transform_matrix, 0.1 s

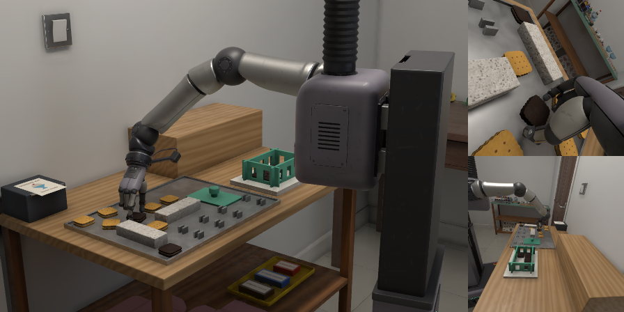R 558 -59 823, 0 1 -100, -9 100 1, 33, tips 13 8 104, 13 70 105, 5 37 63, -8 34 56. Base. Camera -227 1186 1421, 37 -88 -30, -92 -38 -1
matrix: -0.996 -0.089 0.000 0.558 -0.089 0.996 0.005 -0.059 -0.001 0.005 -1.000 0.823; gripper: 0.033; thumb: 0.013 0.008 0.104; index: 0.013 0.070 0.105; middle: 0.005 0.037 0.063; ring: -0.008 0.034 0.056
base: 0.000 0.000 0.000

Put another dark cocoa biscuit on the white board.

matrix: -0.996 -0.088 0.001 0.558 -0.088 0.996 0.006 -0.059 -0.002 0.006 -1.000 0.821
